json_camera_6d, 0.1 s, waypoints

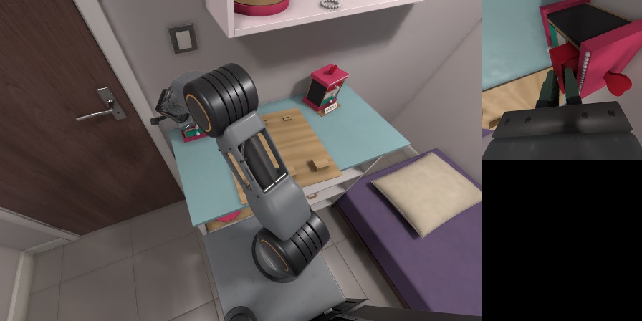R -204 -157 801, 6 8 100, -43 -90 9, 14. Base. Camera 1536, 0 -55 -83
{"arm": {"position": [-0.204, -0.157, 0.801], "rotation": [-0.902, 0.432, 0.019, -0.428, -0.899, 0.094], "gripper": 0.014}, "base": [0.000, 0.000, 0.000]}

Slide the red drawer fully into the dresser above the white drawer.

{"arm": {"position": [-0.186, -0.142, 0.787], "rotation": [-0.901, 0.433, 0.020, -0.429, -0.898, 0.096], "gripper": 0.014}, "base": [0.000, 0.000, 0.000]}
